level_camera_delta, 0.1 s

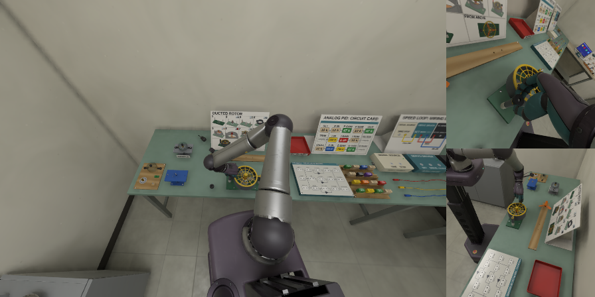R 45 824 444, 0 100 0, 95 0 30, 20, tips 13 28 124, 24 64 125, 6 63 125, -10 43 56, -22 42 51. Base. Head -10 52. Camera 940, 0 79 62, 100 0 0

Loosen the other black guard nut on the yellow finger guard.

R498500500500419500485t503524492i497488496m500489495r500500500l500500500 B500500500 E501499
